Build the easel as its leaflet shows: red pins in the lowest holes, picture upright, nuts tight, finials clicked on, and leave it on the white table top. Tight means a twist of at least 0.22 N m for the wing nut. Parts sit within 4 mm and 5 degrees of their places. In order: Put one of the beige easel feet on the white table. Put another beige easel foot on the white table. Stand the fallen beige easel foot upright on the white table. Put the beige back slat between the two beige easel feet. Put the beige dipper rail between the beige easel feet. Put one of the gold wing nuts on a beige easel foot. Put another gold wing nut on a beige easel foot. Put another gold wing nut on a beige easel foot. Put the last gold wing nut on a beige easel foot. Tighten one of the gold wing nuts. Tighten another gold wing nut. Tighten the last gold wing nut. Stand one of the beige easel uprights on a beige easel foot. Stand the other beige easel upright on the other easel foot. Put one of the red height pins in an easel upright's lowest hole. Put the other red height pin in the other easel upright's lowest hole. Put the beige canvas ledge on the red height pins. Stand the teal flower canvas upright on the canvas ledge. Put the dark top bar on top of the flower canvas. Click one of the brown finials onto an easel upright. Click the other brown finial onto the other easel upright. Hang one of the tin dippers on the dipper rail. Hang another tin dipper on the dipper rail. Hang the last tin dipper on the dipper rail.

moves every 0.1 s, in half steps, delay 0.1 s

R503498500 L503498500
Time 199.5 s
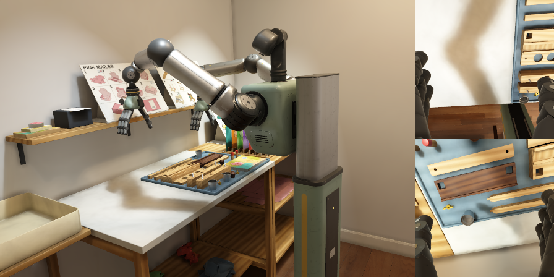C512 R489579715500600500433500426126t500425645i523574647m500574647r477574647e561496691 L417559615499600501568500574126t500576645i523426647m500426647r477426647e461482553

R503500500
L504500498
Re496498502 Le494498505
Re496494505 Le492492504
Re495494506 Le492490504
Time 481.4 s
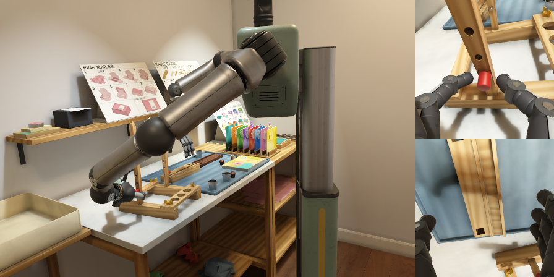C512 R457604661500600500579500439117t500429645i523567647m500564647r477565647e520492674 L424610551522536591589529466028t500524645i523403634m500478646r477399631e467537453

R498544499500494500500t500509500i500490500m500497500r500491500e484532491 L496496482r500499499
R501530498t500510500i500496500m500496500r500496500e488524493 L488496460i500498498r500497497
R501514498t500510500i500496500m500497500r500497500 L487494435497504508500
R501502496500498503500t500508500i500501500m500501500r500500499 L493486417494508518500
Rt500504501i500496500m500497500r500495500 L508476403487516533500e501440426
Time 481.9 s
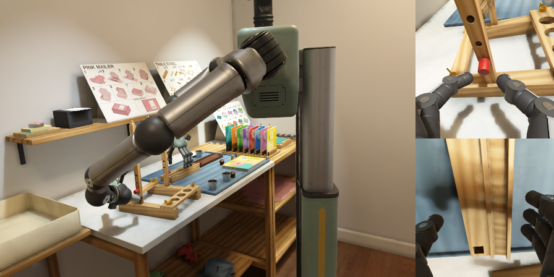C512 R456616661500600500583500443096t500440646i523555647m500554647r477554647e515498672 L422610543522538590588531465028t500524645i523399631m500478646r477400631e467535449

R504496498t500498499i500500499m500500499r500499500 L527466395482524547500i500497497e509420406
Rt500500499i500497499m500498499 L537460392480530553500e517412405
Rt500502499i500499500m500499500r500499500 L540462392478532551500
Rt500515501i500493501m500492501r500493501 L540462392477534550500
Rt500502500i500499500m500499500r500501500 L539462394476538547500
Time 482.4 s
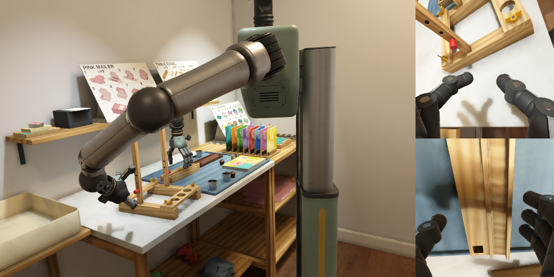C512 R456616661499600500583501444090t500444645i523552646m500552646r477551646e516498672 L429601512519563575555556438028t500524645i523399631m500478646r477400631e474511420

Rt500500499m500501500 L539464394476542545500
Rt500497499 L537464392477544543500
L537462392475546539500e544438458
Ri500501500 L537462395472548537500
L536464394472550534500
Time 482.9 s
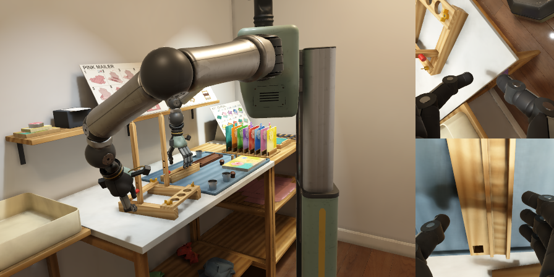C512 R456616661499600500583501444087t500447645i523551646m500551647r477552647e516498672 L439591483513585551502552414028t500524645i523399631m500478646r477400631e487494405

L536466394471550531500
Rt500499500 L537464392471552528500
L537464395470554523500
L536466397470552520500
L534468403471550515500
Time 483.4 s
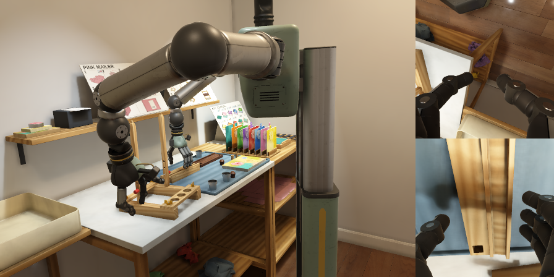C512 R456616661499600500583501444087t500447645i523552646m500551647r477552646e516498672 L449582453506597522449522417028t500524645i523399631m500478646r477400631e504489396

L528472418474542511500
L520476435480534510500
L516482452484524508500
L511488468489516504500
L508494483493508502500
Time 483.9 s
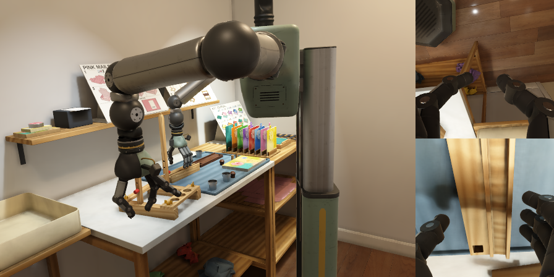C512 R456616661499600500583501444087t500447645i523552646m500552647r477552646e515498672 L455577436500600504425502434028t500524645i523399631m500478646r477400631e513490392

L502498494497502500500
hold
hold
L503498500
hold
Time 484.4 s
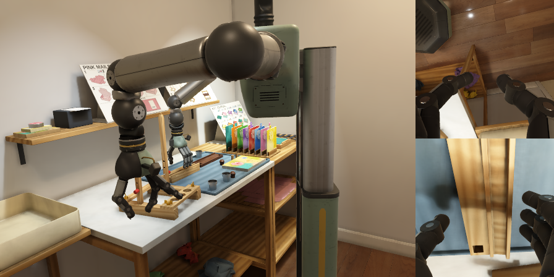C512 R456616661499600500583501444087t500447645i523552646m500551647r477552646e515498672 L455576433499600501422500437028t500524645i523399631m500478646r477400631e514491392

hold
L504498501
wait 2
R501516498500502500500
R501534498
R501540498
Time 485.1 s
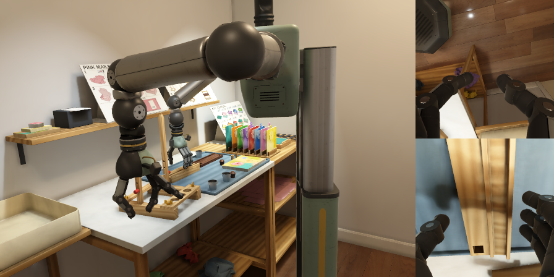C512 R456617661499600500583501444087t500447645i523552646m500552647r477552646e515499672 L455576433499600501422500437028t500524645i523399631m500478646r477400631e514491392

R500538500
R502530501
R503522500
R503510500
R503502500
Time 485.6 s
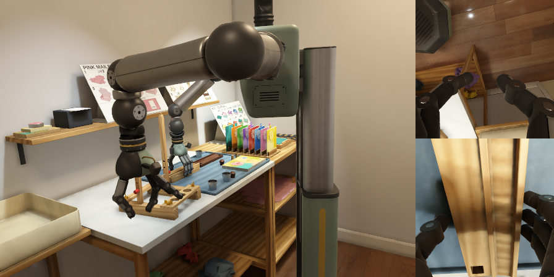C512 R456627660499600500583500444087t500447645i523552646m500552647r477552646e511504669 L455576433499600501422500437028t500524645i523399631m500478646r477400631e514491392

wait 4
R502498501
hold
hold
hold
Rt500504500i500496500m500496500r500496500
Rt500505500i500494500m500495500r500495500
Rm500495500r500495500
Rt500503500i500494500m500495500r500495500
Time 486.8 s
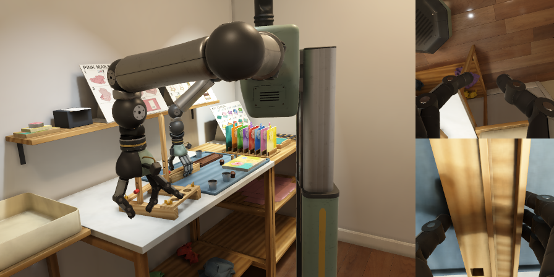C512 R456627661499600500582501443080t500450645i523547646m500547647r477548646e511504670 L455576433499600501422500437028t500524645i523399631m500478646r477400631e514491392

Rt500502500i500495500m500495500r500495500
Rt500502500i500495500m500495500r500495500
Rt500503500i500501500m500495500r500495500
Rt500504500m500499500r500495500
Rt500506500i500496500m500497500r500497500
Rt500519498i500488499m500490499r500491499
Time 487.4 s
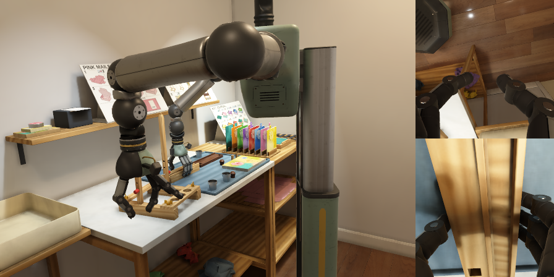C512 R456627661499600500583501443074t500452645i523545646m500543647r477543647e511504670 L455576433499600501422500437028t500524645i523399631m500478646r477400631e514491392

Rt500531494i500482498m500484498r500484498
Rt500534493i500483498m500482498r500482498
Rt500535493i500481498m500480498r500480498
Rm500480497
R503486500
R503464500
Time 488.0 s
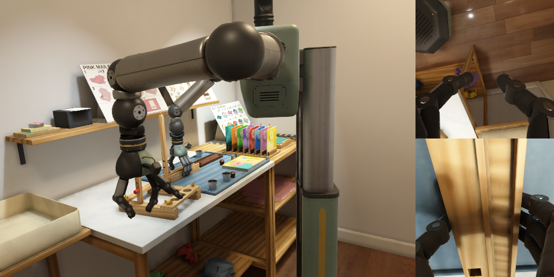C512 R456627661499600500583500444070t500454644i523541647m500541647r477541647e512503670 L455576433499600501422500437028t500524645i523399631m500478646r477400631e514491392

R500440500
R500418500
R501408496
R500404493501500498500e516458509
R499398484
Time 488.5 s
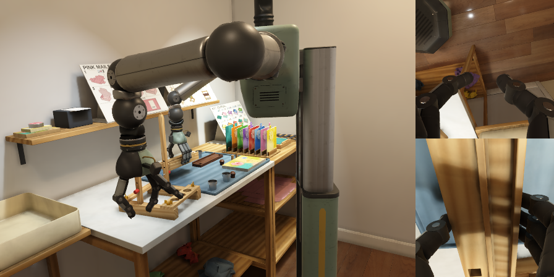C512 R456606660499600500583501444070t500454644i523541647m500541647r477541647e518494674 L456576434499600501422500437028t500524645i523399631m500478646r477400631e514491392

R499386472500498500500
R500382464
R499378462
R500380460500498497500e496448495
R498380460e491426488
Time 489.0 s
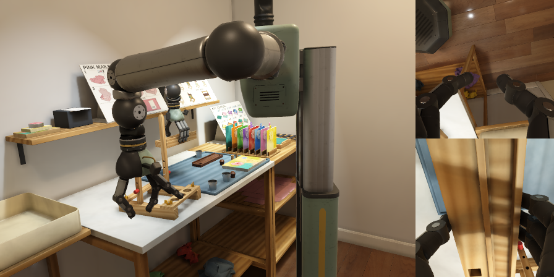C512 R456575651499600500583501445070t500454644i523541647m500541647r477541647e523483675 L455576433499600501422500437028t500524645i523399631m500478646r477400631e514491392

R496380462500498500500e489420482 L501500498
R498378460500498500500e491418478
R500380457e492410471
R500382454500496500500e491404463
R498396440e487406455
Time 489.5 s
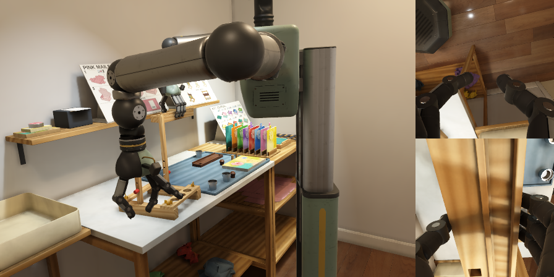C512 R455543640499600500585501447070t500454644i523541647m500541647r477541647e522460669 L455576433499600501422500437028t500524645i523399631m500478646r477400631e514491392

R496418416498496499500e476418449
R495438398500494497500e463438446
R493456384501492498500e453454446
R494470380500492500500e450462444
R494480380499494502500e448468443
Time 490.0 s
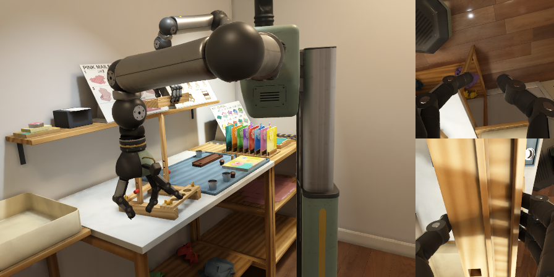C512 R453528613500600501587501451070t500454644i523541647m500541647r477541647e513444655 L455576433499600501422500437028t500524645i523399631m500478646r477400631e514491392

R495486378497494500500e443472436
R495490378498492499500e441478429
R490494382498492499500e440482427
R485498388499494502500e443488423
R476508419499496502500e450498437
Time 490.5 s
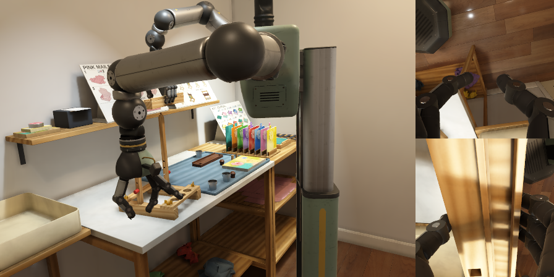C512 R451526583500600501590500456070t500454644i523541647m500541647r477541647e501439640 L455576433499600501422500437028t500524645i523399631m500478646r477400631e514491392

R463524459497496500500e458512456
R459528494
R469522511
R483510512
hold
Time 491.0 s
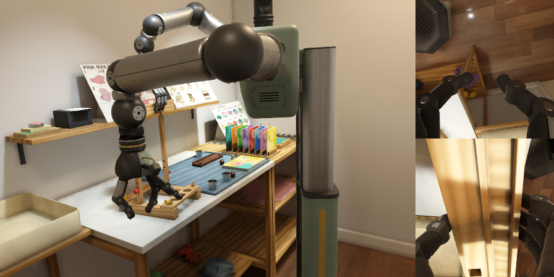C512 R441532575500600500591500458070t500454644i523541647m500541647r477541647e492441630 L455576433499600501422500437028t500524645i523399631m500478646r477400631e514491392

R504496501502500501500
hold
hold
hold
hold
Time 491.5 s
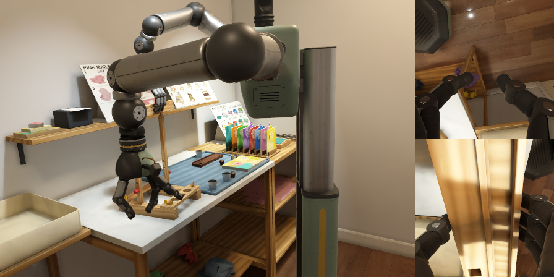C512 R441532575500600500591501458070t500454644i523541647m500541647r477541647e491441629 L455576433499600501422500437028t500524645i523399631m500478646r477400631e514491392

R502496507
R504496505
hold
hold
hold
R503498502
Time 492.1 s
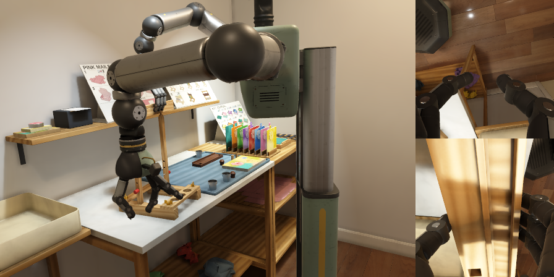C512 R441532576500600500591501458070t500454644i523541647m500541647r477541647e491441630 L455576433499600501422500437028t500524645i523399631m500478646r477400631e514491392

R504502501
R507504500
R506506499500498497500
R506506499
R507508498
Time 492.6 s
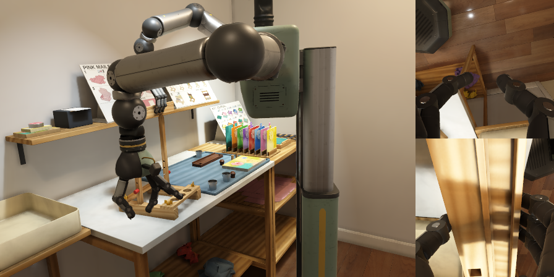C512 R442535575501600500591499459070t500454644i523541647m500541647r477541647e490442629 L455576433499600501422500437028t500524645i523399631m500478646r477400631e514491392

R506508499
R504506501
R503506502
R503508502
R503508502
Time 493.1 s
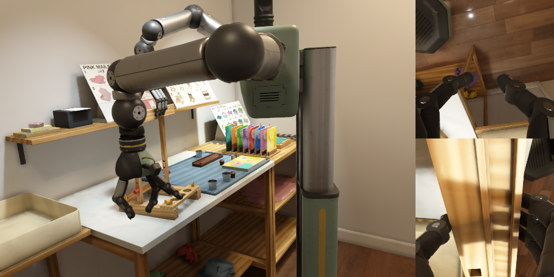C512 R442538575501600500591499459070t500454644i523541647m500541647r477541647e489444630 L455576433499600501422500437028t500524645i523399631m500478646r477400631e514491392

R503508502
R504508501
R504508501
R503508502
R503508502
